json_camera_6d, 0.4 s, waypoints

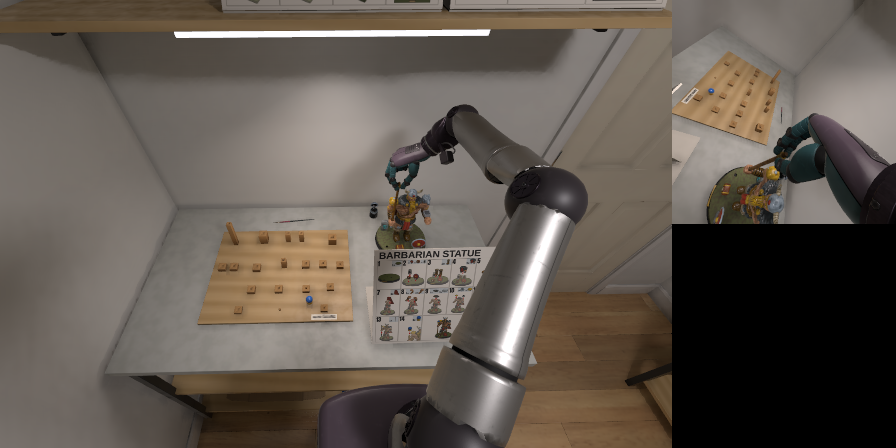R 186 -114 874, 0 67 74, -98 -16 14, 3, tips 14 38 124, 24 54 125, 6 58 125, -10 43 56, -22 42 51. Base. Camera 900, 0 -66 -75
{"arm": {"position": [0.186, -0.114, 0.874], "rotation": [-0.214, 0.726, -0.653, -0.977, -0.161, 0.141], "gripper": 0.003, "thumb": [0.014, 0.038, 0.124], "index": [0.024, 0.054, 0.125], "middle": [0.006, 0.058, 0.125], "ring": [-0.010, 0.043, 0.056], "little": [-0.022, 0.042, 0.051]}, "base": [0.000, 0.000, 0.000]}

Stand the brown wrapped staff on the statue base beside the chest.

{"arm": {"position": [0.187, -0.066, 0.927], "rotation": [-0.215, 0.730, -0.649, -0.977, -0.163, 0.140], "gripper": 0.000, "thumb": [0.015, 0.049, 0.120], "index": [0.023, 0.048, 0.123], "middle": [0.006, 0.051, 0.122], "ring": [-0.010, 0.043, 0.055], "little": [-0.022, 0.042, 0.051]}, "base": [0.000, 0.000, 0.000]}
